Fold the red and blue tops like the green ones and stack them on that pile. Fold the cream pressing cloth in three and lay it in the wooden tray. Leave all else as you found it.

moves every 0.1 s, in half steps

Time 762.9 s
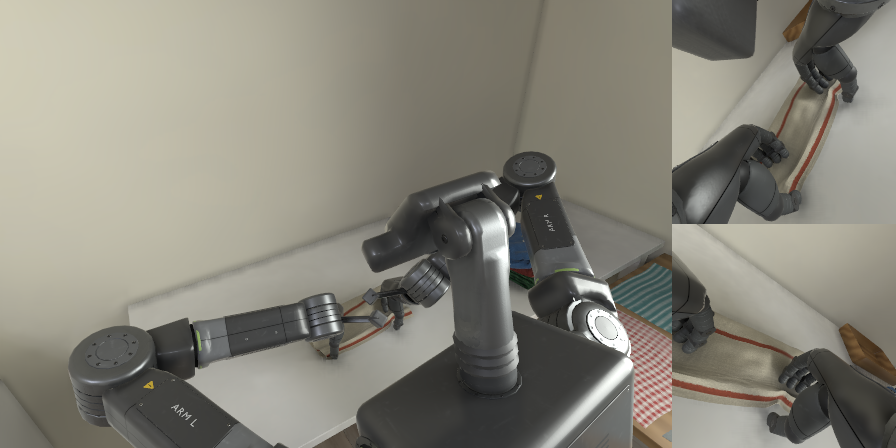C531 R525666417499600506475494597042t515519625i521575625m504576625r488576622l473578609e594587428 L492666398500600505498505400046t515484624i521422625m504422625r488422622l473420609e424604332

R499496498t500498500i500502500m500501500r500502500l500502500 L501498497
R499492498 L501494497
R499486498r500501500 L501490497t501502500
R501482497 L500486500
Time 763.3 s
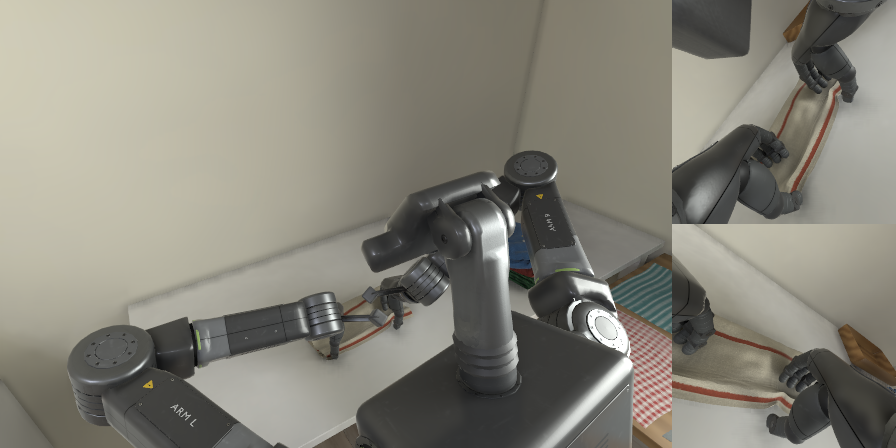C531 R525664417498600506476494597045t515517624i521577625m504577625r488577622l473579609e594587428 L492665398500600505498505400047t515485625i521422625m504422625r488422622l473420609e424603332

R500484500 L500486500t500500499
R498488505 L498488501
R493492513 L496490502500498500500
R490496515498500501500 L496494505499498498500
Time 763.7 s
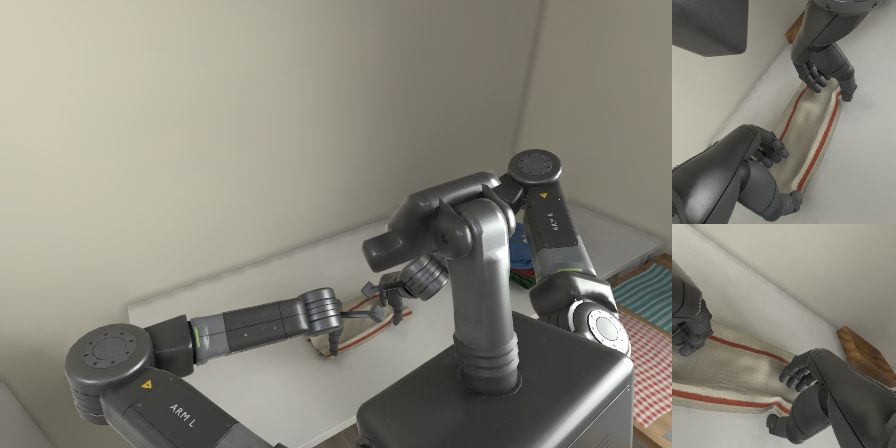C531 R524663419499600506475494597045t515517624i521577625m504577625r488577622l473579609e595586427 L491663399500600505499505400047t516484624i521422625m504422625r488422622l473420609e424602331

R492500514
R497504506 L498502501
R500506500 L499506498
R501510497 L499510498
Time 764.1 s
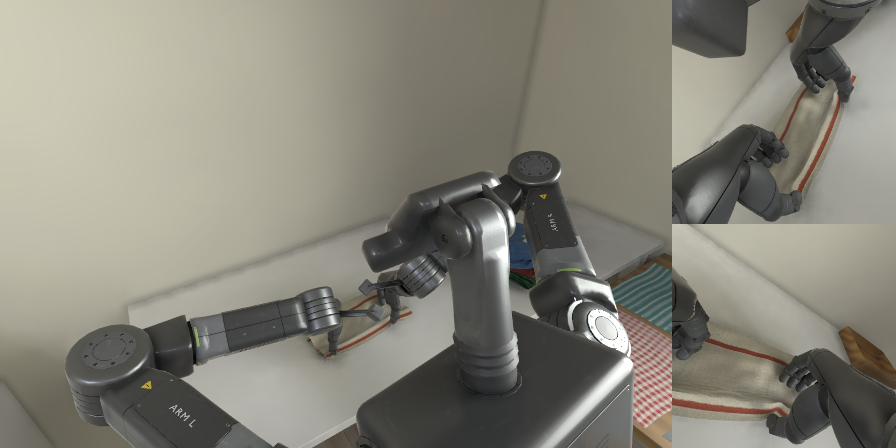C531 R523664420498600505475495597045t515517624i521577625m504577625r488577622l473579609e596587427 L491664399500600505499505400047t516484624i521422625m504422625r488422622l473420609e424603331

R501510497 L501508497
hold
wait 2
R499498498
R499502498 L500502500
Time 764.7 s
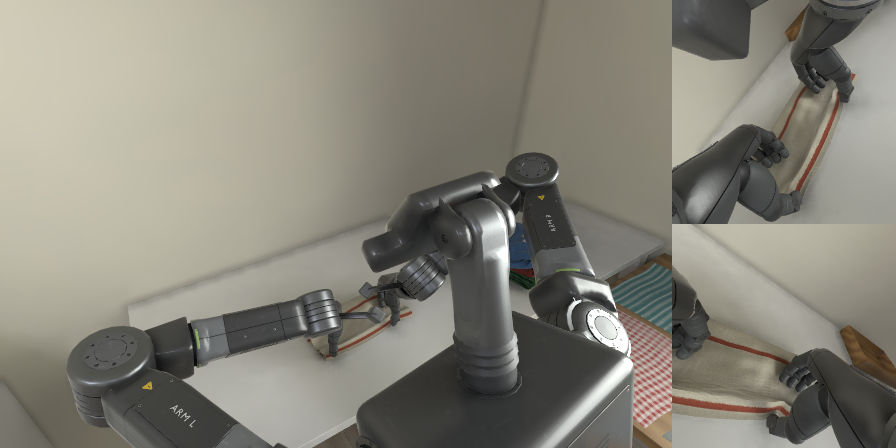C531 R524665420498600505475495597045t515517624i521577625m504577625r488577622l473579609e595588428 L491665399500600505499505400047t516484624i521422625m504422625r488422622l473420609e424604331

R500504500 L500504500
R500506500 L500506500
R500506500 L501506497
R501508497 L501506497
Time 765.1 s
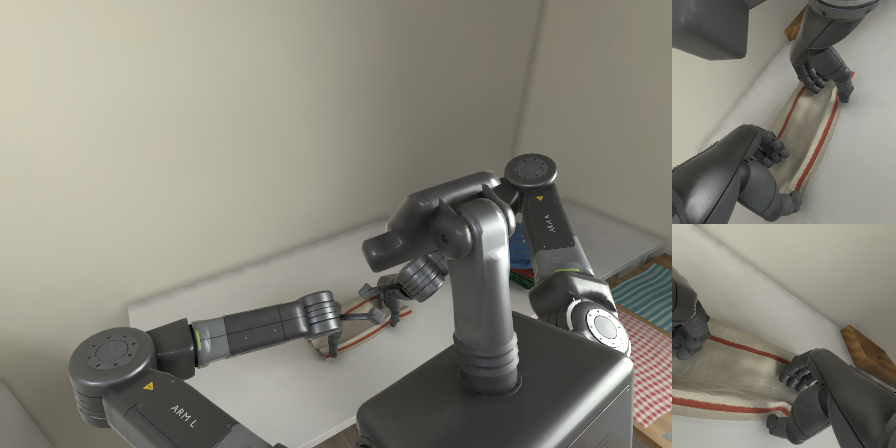C531 R523666421498600505475495597046t515516624i521577625m504577625r488577622l473579609e595588428 L491666400500600505499505400047t515484624i521422625m504422625r488422622l473420609e424605332

L501506497
L500506500t500500501
hold
Lt500500501
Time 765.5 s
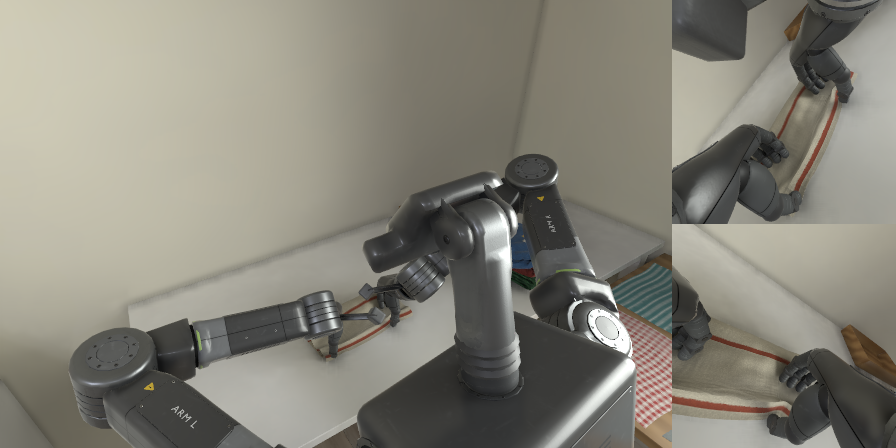C531 R523666420498600505475495597045t514517624i521577625m504577625r488577622l473579609e595589428 L491666400500600505499505400047t515484624i521422625m504422625r488422622l473420609e424605332

Rt501500500
Lt501500500
R502506499501500497500
R502506499499500498500t502500501 L499506498500500500500
R502504499499500498500 L499504498
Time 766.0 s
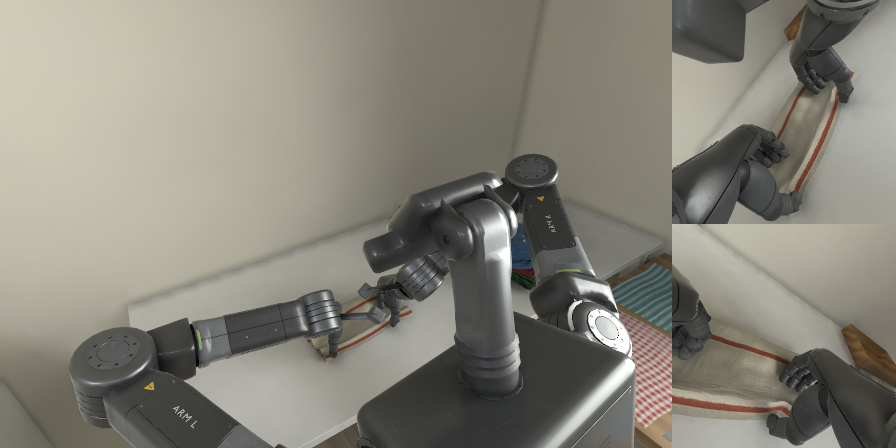C531 R523666421499600504475496597045t515517624i521577625m504577625r488577622l473579609e595589428 L491666400500600504499504400047t515484624i521422625m504422625r488422622l473420609e424605332

R501504497499500498500 L499502498498500501500
R501504497499500498500
hold
L501504497
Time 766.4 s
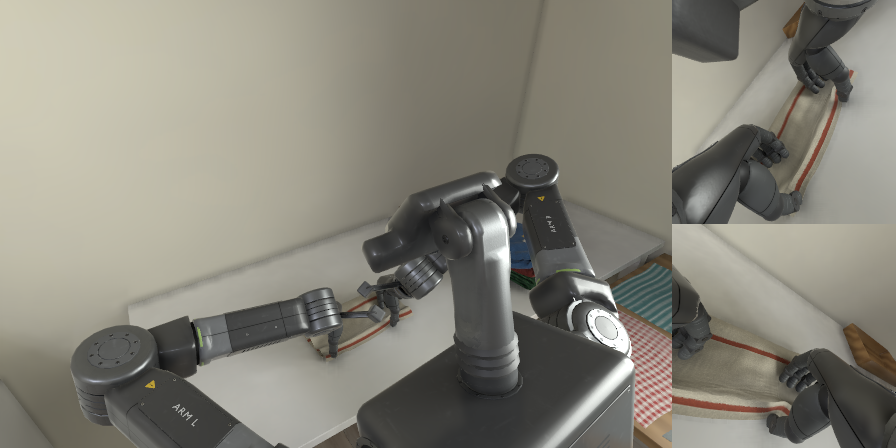C531 R523666421500600502475498597045t515517625i521577625m504577625r488577622l473579609e595589428 L491666400500600503499503400047t515484624i521422625m504422625r488422622l473420609e424604332

hold
hold
Rt502499500
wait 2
R501504497499502498500
L498504496500500500500
R501506497499500498500 Lt501499501
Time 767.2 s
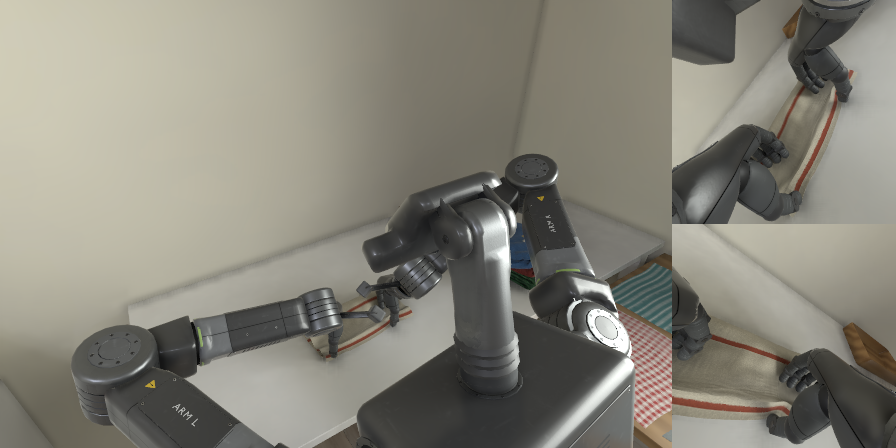C531 R523666421500600502476498597045t515517624i521577625m504577625r488577622l473579609e595589428 L491666400500600503499503400047t515484624i521422625m504422625r488422622l473420609e424604332

R502506499497500499500
L499504498500500500500
L499506498t501500500
R501506497
hold
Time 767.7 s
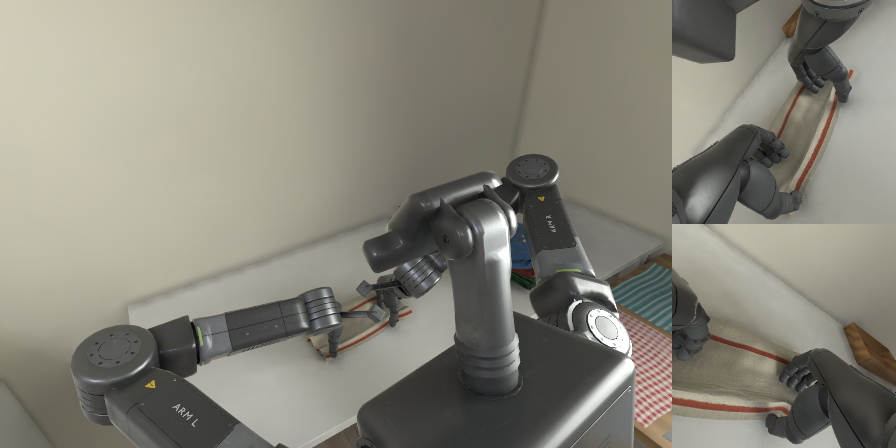C531 R523666421500600501476499597045t516516625i521577625m504576625r488577622l473579609e595589428 L491666400500600502499502400046t515484625i521422625m504422625r488422622l473420609e424604332

L499504498500498500500
Rm500501501
Rt500499500 Lt501501500
Ri501500501
hold
Rt499503500i500498500m500498500r500497500l500497500 Lt500497500i500503500m500503500r500503500l500504500
R502506499496500497500t499505500i500494500m500495500r500495500l500495500 L499504498500502500500t500495500i500505500m500505500r500505500l500506500
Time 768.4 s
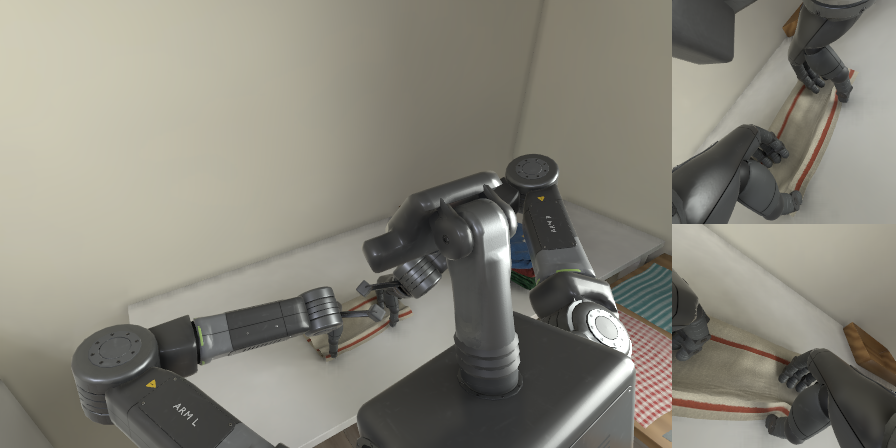C531 R523666421500600502476498597045t516516624i521576626m504576625r488577622l473579609e595589428 L491666400500600502499502400047t515484625i521423625m504422625r488422622l473420609e424604333

Rr500495500 L500506500i500505500m500505500r500505500l500506500
R501506502t500505500m500495500r500495500l500495500 L499504503502500499500t500495500i500505500m500505500r500506500l500506500
R501508502497498499500t500505500i500494500m500495500r500495500l500495500 L500504504502500499500t500495500i500505500m500505500r500506500l500505500
R501508502i500494500m500495500r500495500l500495500 L500504504i500505500m500505500r500506500l500506500
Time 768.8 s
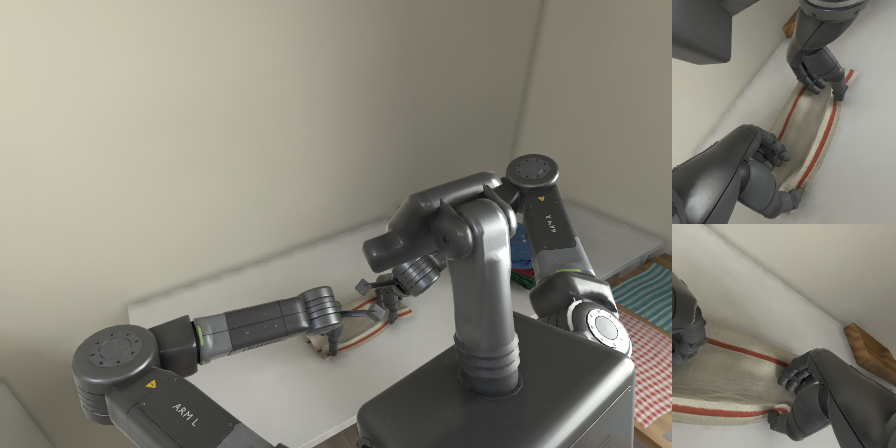C531 R523666421500600501476499597035t515521625i521571626m504571625r488571622l472573609e595589428 L491666400500600502499502400038t515482625i521428625m504428625r488429622l473427609e424604333

R501508502t500505500i500494500m500495500r500495500l500495500 L500506504t500494500i500505500m500505500r500506500l500505500
R501508502t500505500i500494500m500495500r500495500l500495500 L498504505t501494500i500505500m500505500r500506500l500505500
R501508502t500505500i500494500m500495500r500495500l500495500 L498504505503500501500t501493500i500505500m500505500r500506500l500504500
R501508502t500505500i500494500m500495500r500495500l500495500 L500504504t501493500i500506500m500505500r500506500l500505500
